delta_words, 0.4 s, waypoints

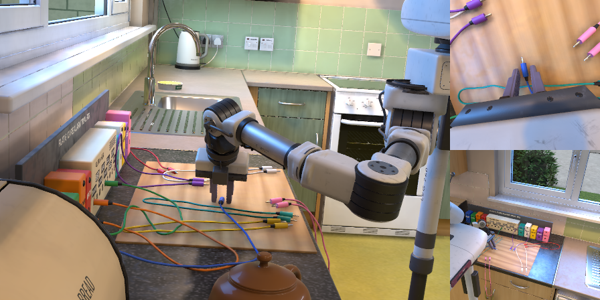R 21 431 1427, 4 89 46, 100 0 -10, 22. Base. Camera 456, 1 22 98, 100 -7 0

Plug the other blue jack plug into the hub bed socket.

R right 1 down 7 near 1 tipaway 0 close 22 B500500500
